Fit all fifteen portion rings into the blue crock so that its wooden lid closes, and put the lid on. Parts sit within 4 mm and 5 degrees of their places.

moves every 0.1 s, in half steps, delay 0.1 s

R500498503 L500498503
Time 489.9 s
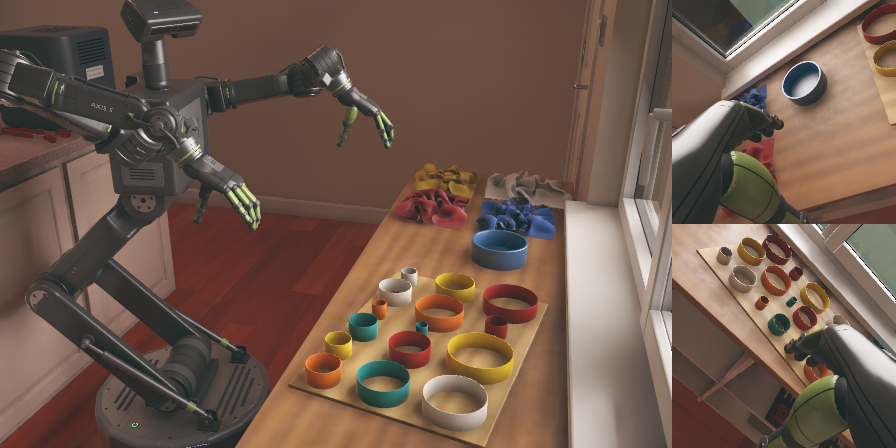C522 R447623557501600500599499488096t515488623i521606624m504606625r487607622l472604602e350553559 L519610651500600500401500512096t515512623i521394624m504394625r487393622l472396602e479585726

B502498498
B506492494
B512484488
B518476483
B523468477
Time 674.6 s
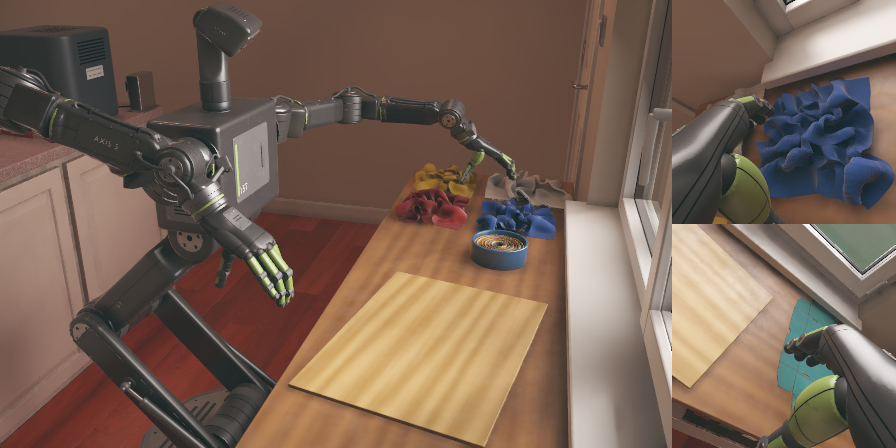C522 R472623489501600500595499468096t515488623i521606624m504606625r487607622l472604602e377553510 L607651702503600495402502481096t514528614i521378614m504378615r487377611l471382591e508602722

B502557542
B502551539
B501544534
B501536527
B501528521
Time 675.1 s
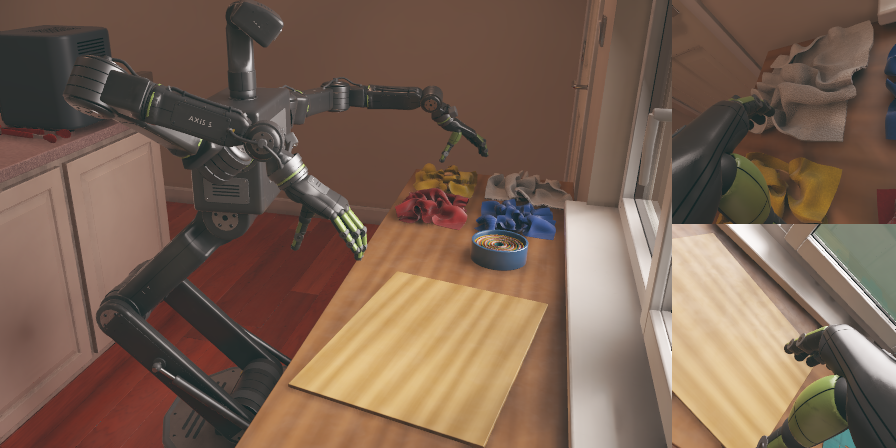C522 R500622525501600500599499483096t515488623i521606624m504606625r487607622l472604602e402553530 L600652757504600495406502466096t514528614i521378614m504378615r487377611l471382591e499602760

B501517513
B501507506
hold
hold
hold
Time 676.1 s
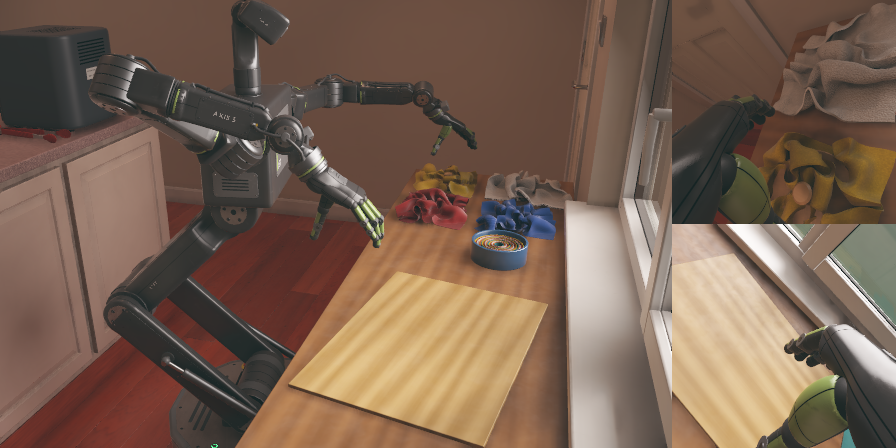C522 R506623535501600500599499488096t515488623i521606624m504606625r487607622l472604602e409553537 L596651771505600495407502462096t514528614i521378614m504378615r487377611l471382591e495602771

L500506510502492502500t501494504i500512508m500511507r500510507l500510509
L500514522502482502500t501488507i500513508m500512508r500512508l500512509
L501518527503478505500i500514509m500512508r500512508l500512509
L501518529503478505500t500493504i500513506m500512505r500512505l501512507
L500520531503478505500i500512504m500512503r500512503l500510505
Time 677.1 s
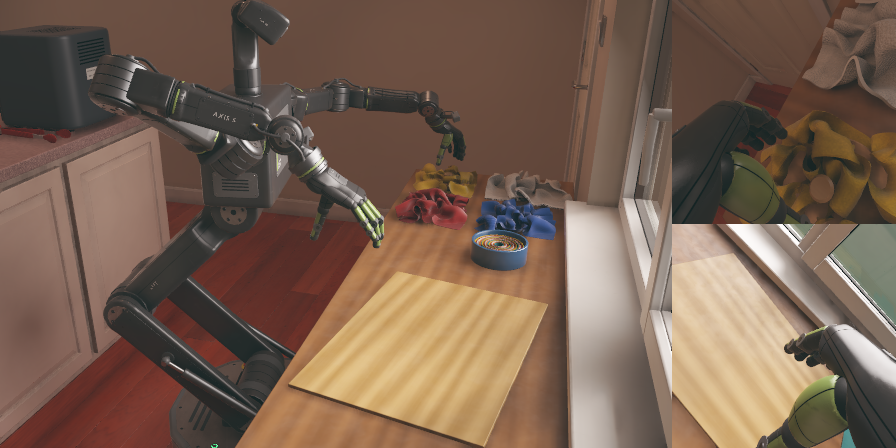C522 R506623535501600500599499488096t515488623i521606624m504606625r487607622l472604602e409553537 L596661782500600500422500438085t515509624i521410625m504408625r488407621l473416610e500605768

Lt500488500i500510500m500511500r500511500l500501500
L498498500t500488500i500504500m500505500r500505500
Lt500489500i500503500m500504500r500504500l500501500
Lt500489500
Lt500498500i500504500m500503500
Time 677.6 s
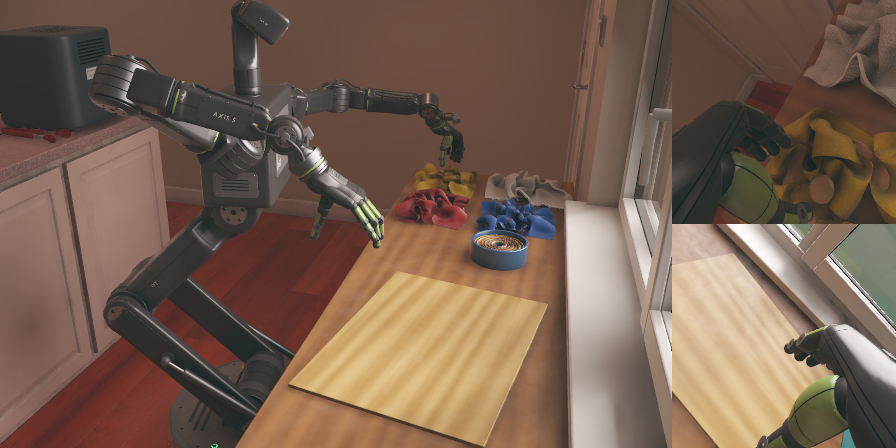C522 R506623535501600500599499488096t515488623i521606624m504606625r487607622l472604602e409553537 L596662782500600500422500437055t515491625i521421626m504421625r488420621l473420609e500605768

Lt500497500i500501500m500501500
L499500494t500498500i500502500m500501500
L495506485t500492499i500503499m500501499
L492512476t500498500i500499500m500499500
L491514474m500499500
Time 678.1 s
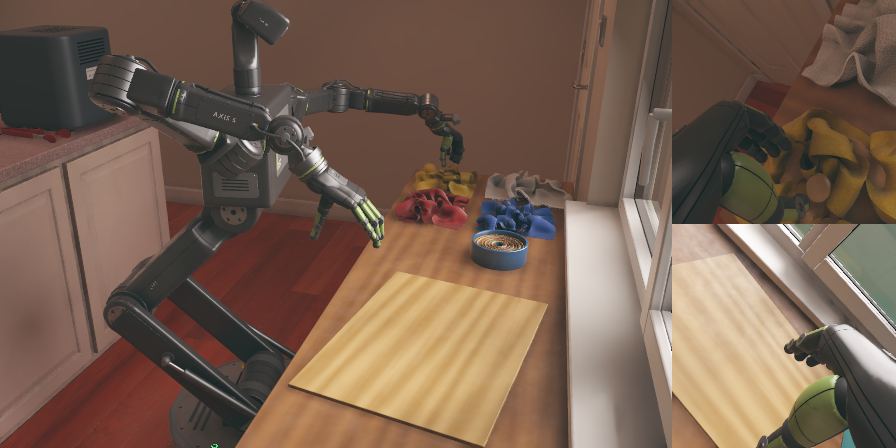C522 R506623535501600500599499488096t515488623i521606624m504606625r487607622l472604602e409553537 L595663781500600500422500437045t515484624i521425625m504423625r488422621l472420609e500605768

L494516478t500502500
L498520489
L499528496
L500536498
L500532500
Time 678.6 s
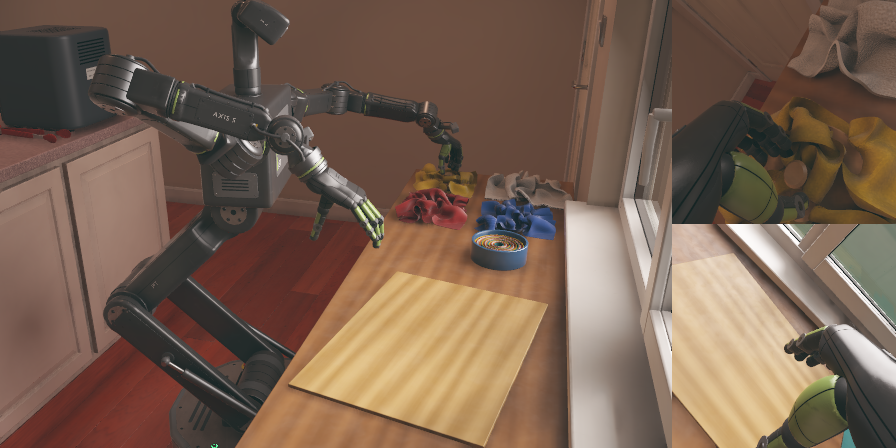C522 R506623535501600500599499488096t515488623i521606624m504606625r487607622l472604602e409553537 L594668777500600500422500437046t515484624i521423626m504423625r488422621l472420609e500607768

L500514500
hold
hold
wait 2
Lt500489500i500511500m500510500r500511500l500510500
L500500498t500488500i500512500m500512500r500512500l500511500
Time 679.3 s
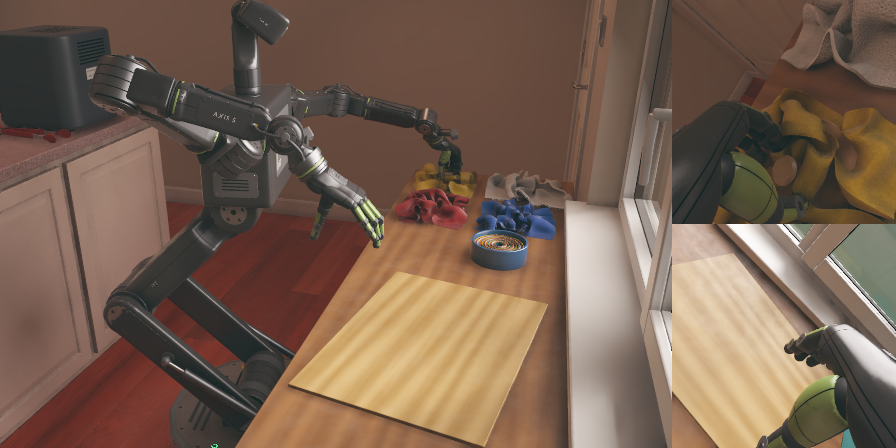C522 R506623535501600500599499488096t515488623i521606624m504606625r487607622l472604602e409553537 L594673777500600500422500437046t515484624i521423626m504423625r488422621l472420609e500609767

Lt500488500i500513500m500512500r500512500l500511500
Lt500491500m500505500r500505500
Lt500503500i500503500m500505500r500505500l500505500
Lt500497499i500504499m500501500r500506500l500507500
L500500500t501488496i500509497m500503498
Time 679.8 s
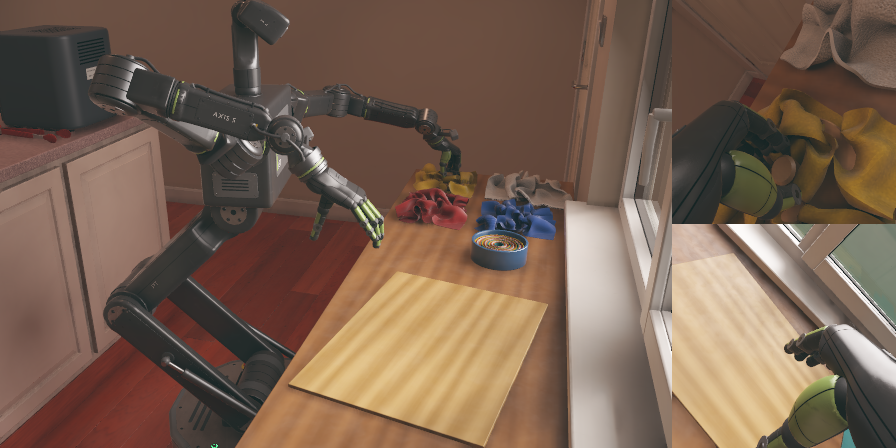C522 R506623535501600500599499488096t515488623i521606624m504606625r487607622l472604602e409553537 L594673777500600500422500437024t515474625i521435626m504436626r488437622l472434610e500609767

L500496500t502477493i500511496m500504498
L500478500t502477493i500511496
L501454496t502478493i499513496m500506498r500501500l500501500
L500428488500502500500i499515496
L501414474500504500500m501508497
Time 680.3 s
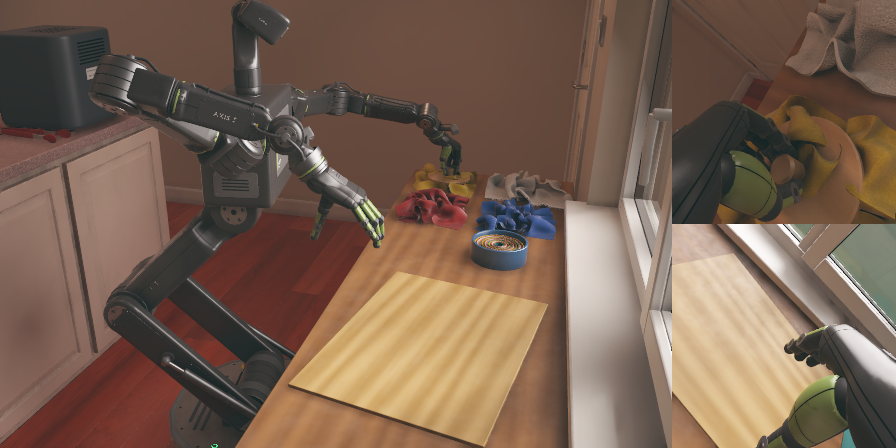C522 R506623535501600500599499488096t515488623i521606624m504606625r487607622l472604602e409553537 L594667776500600500422500437020t515471624i521436626m504435625r488441622l472439610e500607768

L504422446500508500500i499515495e504476501
L507438422500512500500e511480496
L508462404500516500500
L507486396500518502500
L510496394500518502500
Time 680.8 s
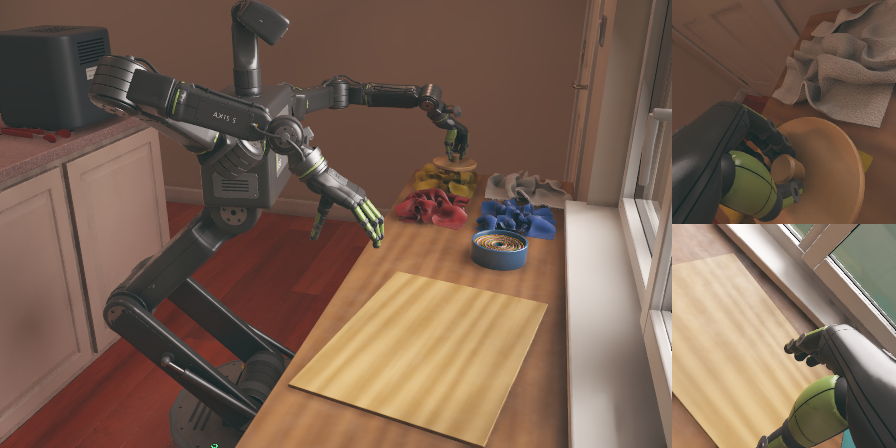C522 R506623535501600500599499488096t515488623i521606624m504606625r487607622l472604602e409553537 L596651757500600500416500446020t515471624i521436626m504435625r488442622l472440610e501603768

L509498396500518500500
L508498394500518500500
L508498392500518500500e538502471
L508496394500516500500e541498467
L508496394500516500500
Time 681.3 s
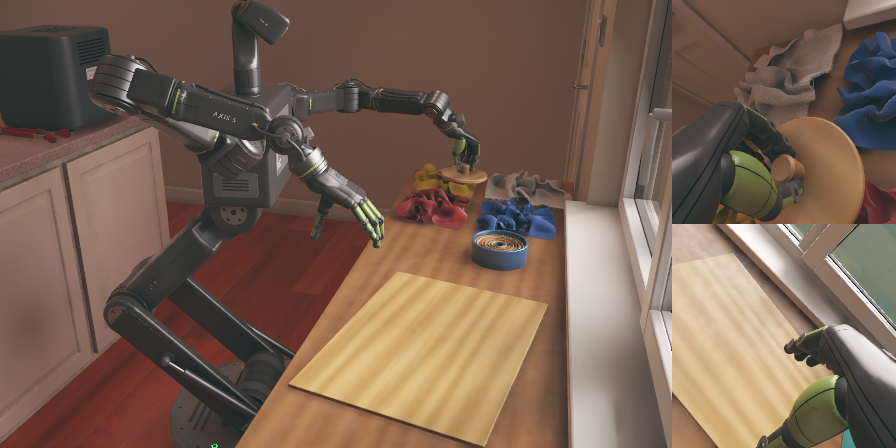C522 R506623535501600500599499488096t515488623i521606624m504606625r487607622l472604602e409553537 L598651728500600500408500461020t515471624i521436626m504435625r488442622l472440610e510604761

L508500394500518500500
L507496396498518500500
L507496396498518500500
L507498396500518500500e543500447
L508498394500518500500e544500439
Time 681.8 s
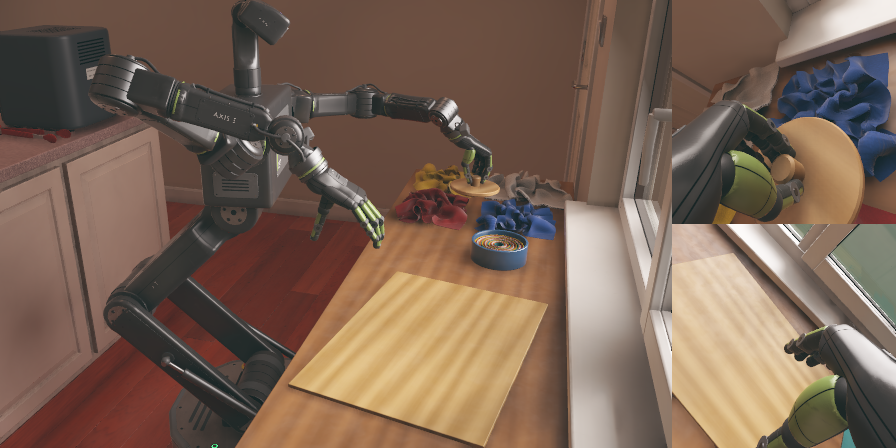C522 R506623535501600500599499488096t515488623i521606624m504606625r487607622l472604602e409553537 L601651698500600500403500477020t515471624i521436626m504435625r488442622l472440610e522606749

L508496394500516500500e540502436
L507498396500516500500e537500436
L507498396500518500500e536500429
L507498398498518500500e532500429
L507496398498518500500e529500424
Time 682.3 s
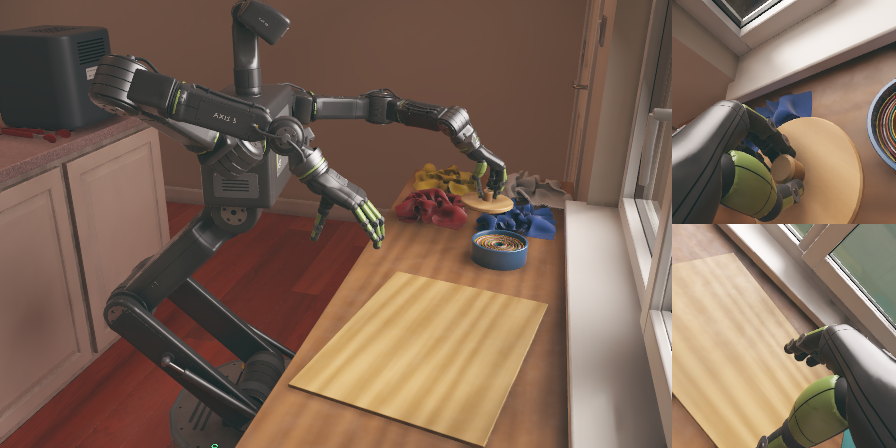C522 R506623535501600500599499488096t515488623i521606624m504606625r487607622l472604602e409553537 L604651668499600500400499493020t515471624i521436626m504435625r488442622l472440610e533606731

L507496398500516498500e523500423
L507498398498516498500e519500420
L505502409498516500500e514500427
L504504423500514500500
L503512452500508498500
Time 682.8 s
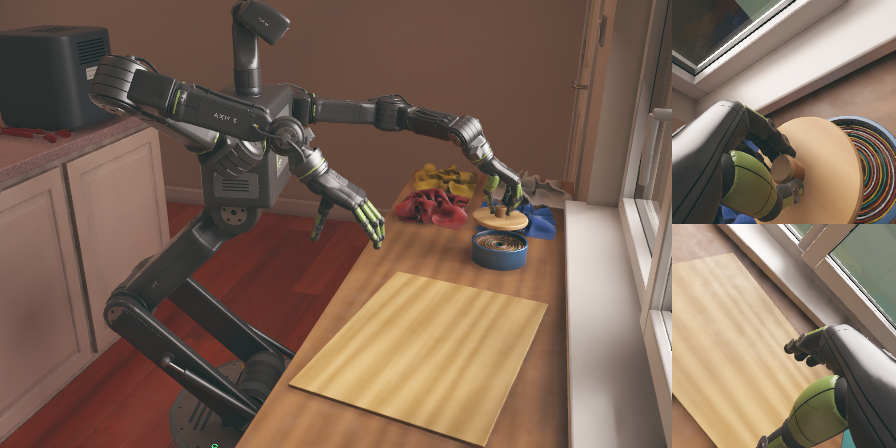C522 R506623534501600500599499488096t515488623i521606624m504606625r487607622l472604602e409553537 L606652641499600500400499509020t515471624i521436626m504435625r488442622l472440610e539606710

L501518476498504498500
L499514494
hold
hold
hold
Lt503480494
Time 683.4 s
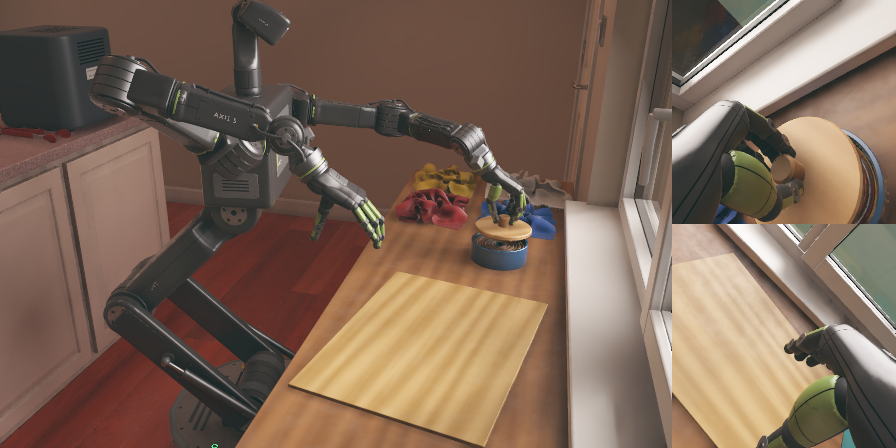C522 R506623535501600500599499488096t515488623i521606624m504606625r487607622l472604602e409553537 L606655636500600500401500512020t515471624i521436626m504435625r488442622l472440610e539608703

hold
L497496504
hold
hold
hold
L491508492500500498500
